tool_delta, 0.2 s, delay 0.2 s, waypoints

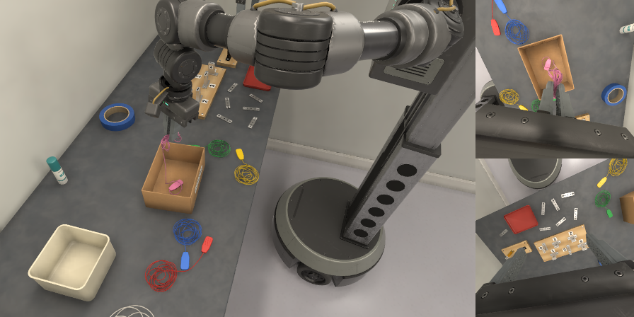R 59 458 949, 0 100 0, -37 0 -93, 110. L -126 576 565, -15 99 -2, -79 -11 60, 7. Camera 790, 5 76 65, 100 -6 0

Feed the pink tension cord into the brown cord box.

R500500500 L490490597504496500499
